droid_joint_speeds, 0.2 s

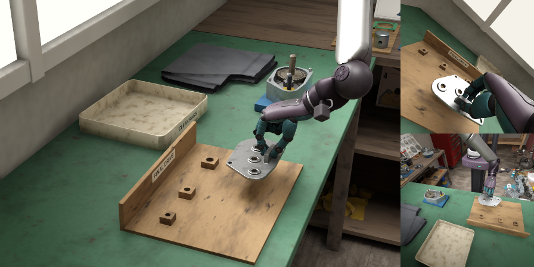R joints 0 54 59 129 55 -70 -48, 393 271 101, 18 3 -98, 97 15 18, 5, tips 15 38 125, 21 58 125, 4 57 126, -10 40 66, -22 39 59. Torso joints 690. Camera -77 1358 770, 45 -76 -47, -86 -51 1

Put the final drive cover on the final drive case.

[0.80, -0.40, 0.04, 0.35, -0.26, 0.52, -0.09, 1.00, 0.000, 0.000, 0.000, 0.000, 0.000, 0.000, 0.000, 0.000, 0.000, 0.000, 0.000, 0.000, 0.000, 0.000, 0.000, 0.000]
